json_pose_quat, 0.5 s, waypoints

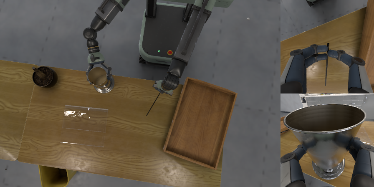R 660 -364 893, 89 31 -34, 33 -94 0, 90, tips 0 -54 146, 12 52 147, -12 54 147. L 658 -19 828, -2 -9 -100, 39 92 -9, 0, tips 0 10 129, 12 -7 130, -12 -7 130. Camera 861 -91 1922, -15 -4 -99, -14 99 -2
{"right": {"position": [0.660, -0.364, 0.893], "rotation": [0.095, -0.808, -0.137, -0.566], "gripper": 0.090, "thumb": [0.000, -0.054, 0.146], "index": [0.012, 0.052, 0.147], "middle": [-0.012, 0.054, 0.147]}, "left": {"position": [0.658, -0.019, 0.828], "rotation": [0.000, -0.197, -0.979, 0.044], "gripper": 0.000, "thumb": [0.000, 0.010, 0.129], "index": [0.012, -0.007, 0.130], "middle": [-0.012, -0.007, 0.130]}}

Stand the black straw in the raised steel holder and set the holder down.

{"right": {"position": [0.670, -0.195, 0.904], "rotation": [0.177, -0.779, -0.257, -0.544], "gripper": 0.076, "thumb": [0.000, -0.022, 0.143], "index": [0.012, 0.025, 0.145], "middle": [-0.012, 0.027, 0.146]}, "left": {"position": [0.667, 0.030, 0.948], "rotation": [0.107, 0.058, -0.969, 0.216], "thumb": [0.000, 0.007, 0.127], "index": [0.012, -0.006, 0.129], "middle": [-0.012, -0.006, 0.129]}}
